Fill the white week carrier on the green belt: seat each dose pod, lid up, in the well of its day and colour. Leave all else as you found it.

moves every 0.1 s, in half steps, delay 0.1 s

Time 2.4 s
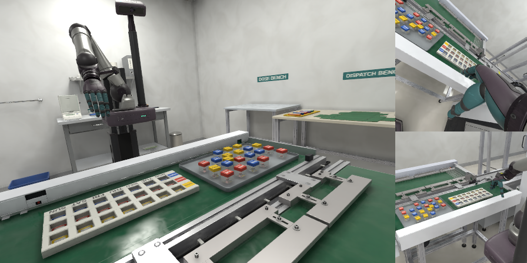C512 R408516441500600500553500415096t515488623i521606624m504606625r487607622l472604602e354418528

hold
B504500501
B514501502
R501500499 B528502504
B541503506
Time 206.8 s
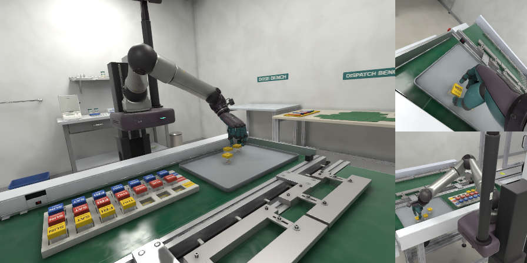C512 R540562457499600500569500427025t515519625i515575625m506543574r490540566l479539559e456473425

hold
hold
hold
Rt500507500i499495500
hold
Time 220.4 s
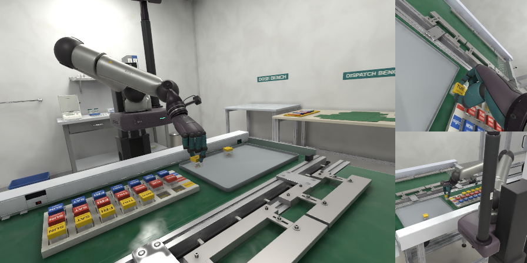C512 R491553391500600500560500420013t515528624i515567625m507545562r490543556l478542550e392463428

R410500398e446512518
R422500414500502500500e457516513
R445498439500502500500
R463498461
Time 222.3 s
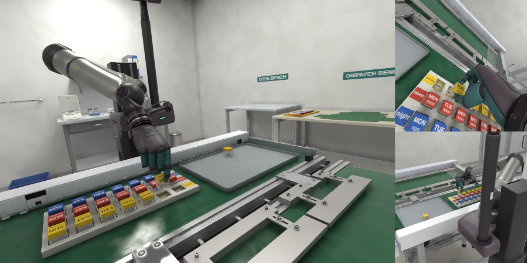C512 R473556370500600500559500419013t515528624i515567625m507545562r490543556l478542550e384468430

R500530503
R500526503
R499520501
R499516501
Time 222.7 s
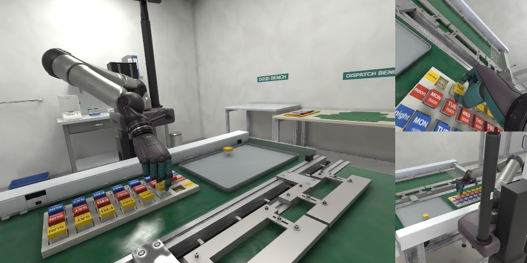C512 R473562370500600500560500420013t515528624i515567625m507545562r490543556l478542550e384471428

hold
hold
hold
Rt500507499i501493499
Rt500499500i500499500
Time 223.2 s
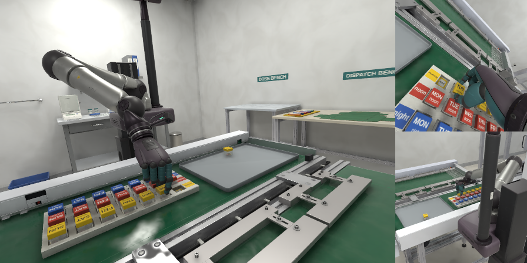C512 R473563370500600500560500420014t515527624i515567625m507545562r490543556l478542550e384472428

Rt500498500i500502500
Rt500497500i500503500
R500500503
hold
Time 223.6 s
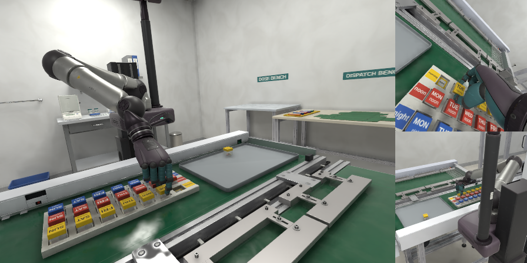C512 R473563370500600500560500420017t515526624i515571625m507545562r490543556l478542550e384472428

Ri500499500
Rt500497500i500499500
R500494503
R500482503
R504470507t501496501
R508460514m500500501
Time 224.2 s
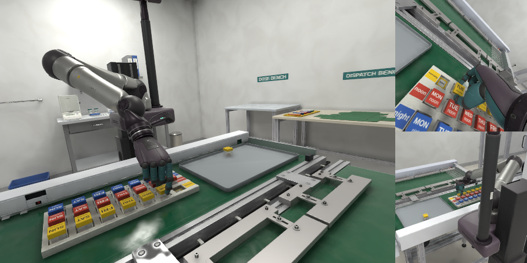C512 R473562370500600500560500420019t515524624i515570625m507545562r490543556l478542550e384470429

R520462530500502500500t500499500i500501500m500499505r500499502l500499501e507474507
R534468550500504500500m500499506r500498506l501498505e513474505
R552478575500506500500i500501500m500500506r500499505l500499504e523478498
R567488597500506500500i500501500m500500506r500499503l501499506e536482491
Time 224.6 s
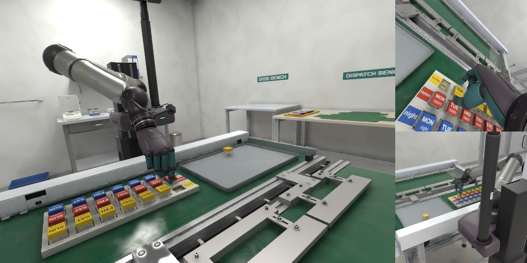C512 R478555377500600500559500419020t515522624i515571625m507544569r490541561l478540554e386465430

R576496613500506500500m500500502r500498504e547490483
R582500618500506500500m500500502l501499504e556498478
R582502618500506500500m500500502r500500502l500500502e566504474
R582504618500506500500r500500502l500500501e577508471
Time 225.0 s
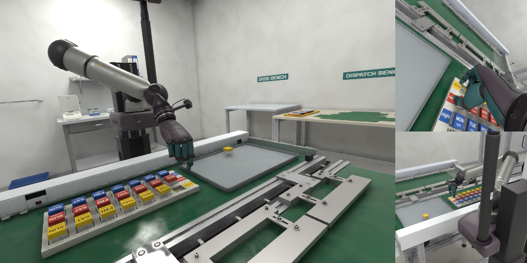C512 R490555394500600500556500417021t515522624i515572625m507544572r490539564l479539559e395464426

R583502620500506500500r500501501e587510470
R581502621500506500500m500500501r500500501e601512473
R581502621500506500500e612512476
R580504620500506500500e621514482
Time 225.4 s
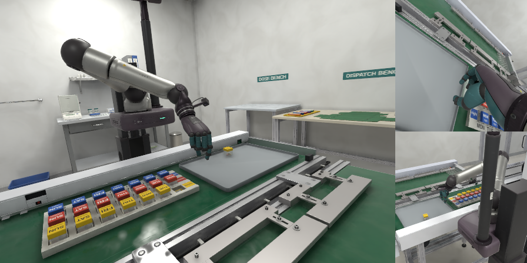C512 R505556415500600500553500415021t515522624i515572625m507544574r490540566l479539559e412466421

R580504620e629514491
R582504618500506500500e636520498
R575502611500506500500e631520508
R565502598500506500500e617520513
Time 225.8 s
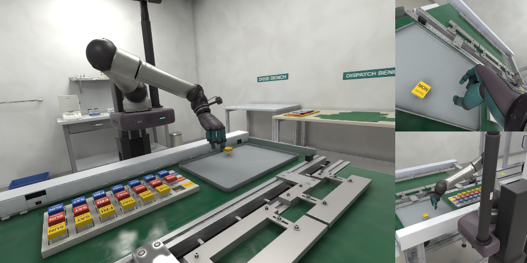C512 R520557435501600500550500413021t515522624i515572625m507544574r490540566l479539559e435469420

R549502575500504500500e592516515
R532500552500504500500
R518500530
R507500516
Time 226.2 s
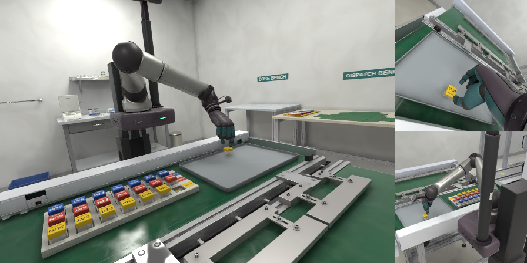C512 R529557448500600500547500412021t515522624i515572625m507544574r490540566l479539559e448471422

hold
hold
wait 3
R496498498
hold
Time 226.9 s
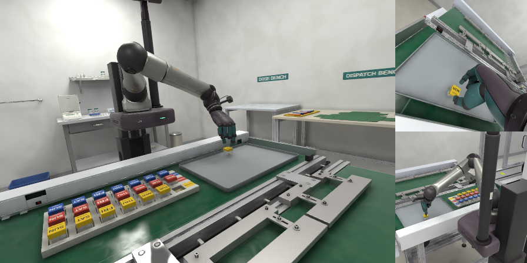C512 R529557449500600500547500412021t515522624i515572625m507544574r490540566l479539559e448471423

R496498498
hold
hold
R497512500500498500500t500496500i500503500
R499526501500496500500
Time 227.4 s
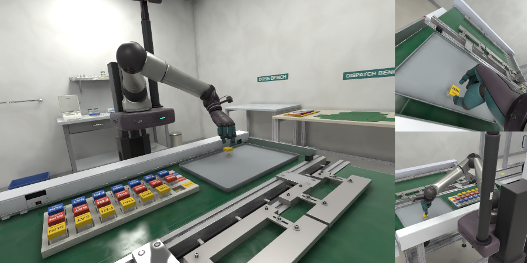C512 R529558449500600500547500412022t515521624i515572625m507544574r490540566l479539559e448471422

R497534503500496500500
R499530501t500499500i500501500
hold
R497508500
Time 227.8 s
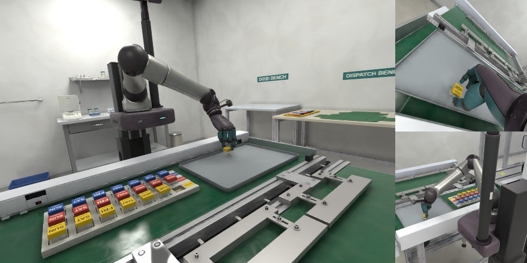C512 R529563449500600500549500413026t515518624i515575625m507544574r490540566l479539559e449474422

hold
hold
hold
Rt500505500i500495500
hold
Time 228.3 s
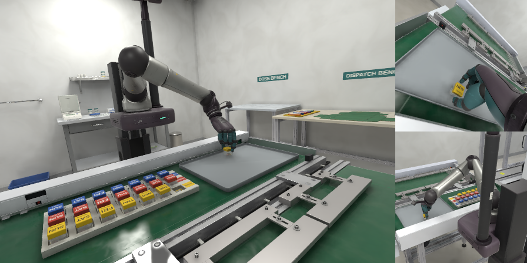C512 R529564449500600500549500413024t515519624i515574625m507544574r490540566l479539559e449474422

Rt500505500i500495500
Rt500504500i500495500
Rt500503500i500495500
Rt500504500i500495500
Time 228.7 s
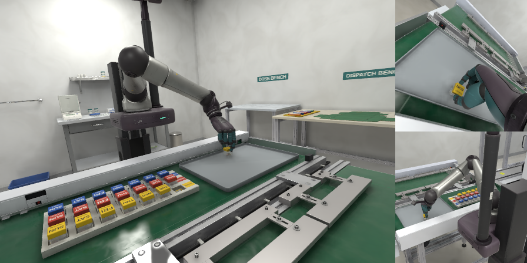C512 R529564449500600500549500413016t515525624i515568626m507544574r490540566l479539559e449474422

Rt500502499i500497499
Rt501507498i501493498m500500498r500501499l500500499
Rt501512497i502488496m500500497r500500497l500500497
Rt501514497i502487496m500500497l501500497
R499496501m500500497r500500497
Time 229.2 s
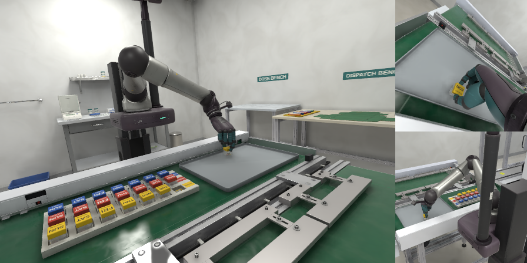C512 R529564449500600500549500413014t515525624i515566625m507544572r490540564l479539557e449474422

R499490501m500500497r500500497l501501498
R497482500m500500497r500500497l500500498e494496500
R497468500m500500497r500500497l500500498e489488500
R496458498m500500497r500500497l500500498e484480501
